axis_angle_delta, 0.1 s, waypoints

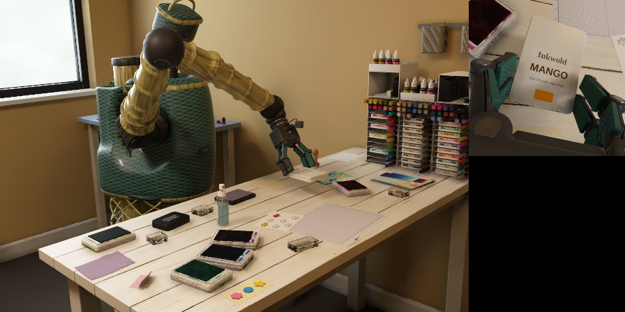R 652 -46 88, 56 -16 -81, -28 -96 -1, 83. Base. Camera 1506 -1471 542, -60 76 -24, 79 61 -3

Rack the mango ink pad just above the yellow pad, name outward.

position: 0.8 4.6 1.4; rotation: 0.03 -0.12 0.99 14.1; gripper: 7.2
base: 0.0 0.0 0.0
